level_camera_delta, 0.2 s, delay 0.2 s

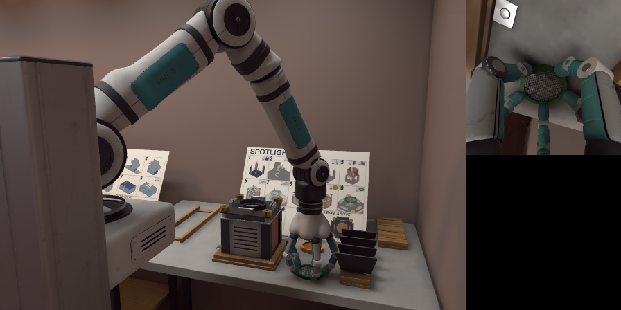R 190 444 867, 1 100 0, 63 0 -77, 61, tips 0 -38 146, 36 -12 146, 22 31 146, -22 31 146, -36 -12 146. Base. Camera 1262, 0 17 99, 100 1 0

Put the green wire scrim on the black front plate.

R499499500500500500479t500508498i489503497m494492498r507491498l509503497 B500500500
